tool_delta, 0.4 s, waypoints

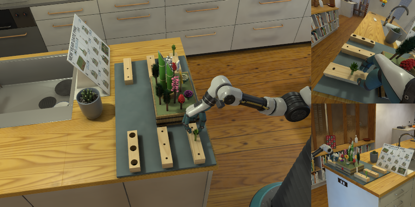R 114 972 727, 0 95 -33, -100 0 2, 26, tips 15 26 124, 24 68 125, 6 67 125, -10 40 66, -21 39 59. Base. Camera 1054, -4 74 67, 100 6 0

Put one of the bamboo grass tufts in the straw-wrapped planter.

R527500518500500499499t500500500i500500500m500501500r500500501l500500500 B500500500
